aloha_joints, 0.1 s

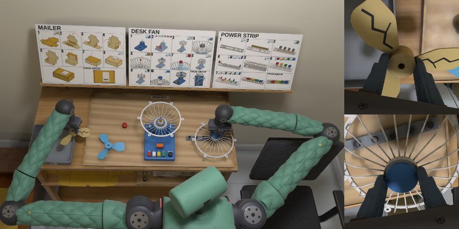R joints 109 51 -94 134 -74 89 -97, 531 -148 148, 0 0 -100, -2 -100 0, 43. L joints 130 93 -114 118 96 -105 11, 537 609 147, 0 0 -100, -26 -97 0, 35. Torso joints 506. Camera -361 220 1762, 53 -7 -85, -2 -100 7
[2.264, 1.628, -1.983, 2.061, 1.669, -1.832, 0.196, 0.32, 1.901, 0.893, -1.642, 2.333, -1.296, 1.561, -1.694, 0.39, 0.506]

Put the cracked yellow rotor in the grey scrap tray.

[2.226, 1.682, -1.961, 2.007, 1.612, -1.835, 0.086, 0.00, 1.901, 0.893, -1.642, 2.333, -1.296, 1.561, -1.695, 0.30, 0.506]
